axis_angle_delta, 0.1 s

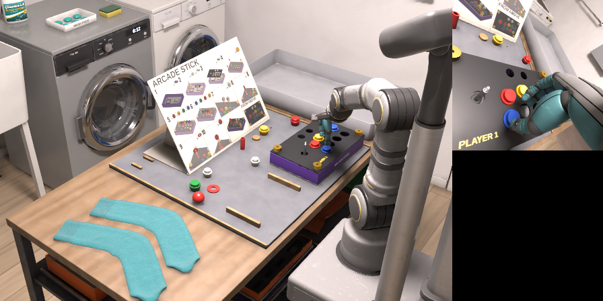R 339 -265 110, 0 0 -100, 67 -74 0, 33, tips 13 16 105, 18 62 106, 4 63 105. Base. Camera -305 1063 1023, 50 -66 -55, -79 -61 1

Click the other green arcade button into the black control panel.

position: 3.0 4.6 2.2; rotation: 0.51 0.86 -0.06 0.1; gripper: 3.8; thumb: 0.0 -0.2 0.0; index: 0.0 0.2 0.0; middle: 0.0 0.2 0.0
base: 0.0 0.0 0.0
